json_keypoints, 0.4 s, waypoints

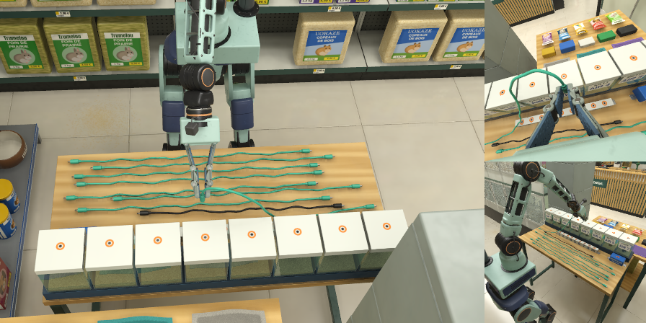R 672 -51 1072, 70 0 -72, 1 -100 0, 12. Camera 1407 -89 2280, -56 10 -82, 9 99 6
{"arm": {"points": [587.6, -51.9, 1157.3, 671.4, -35.4, 1071.5, 671.6, -67.4, 1071.6]}}

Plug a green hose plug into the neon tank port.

{"arm": {"points": [659.4, -50.3, 1152.3, 743.8, -36.3, 1067.1, 744.1, -63.1, 1067.2]}}
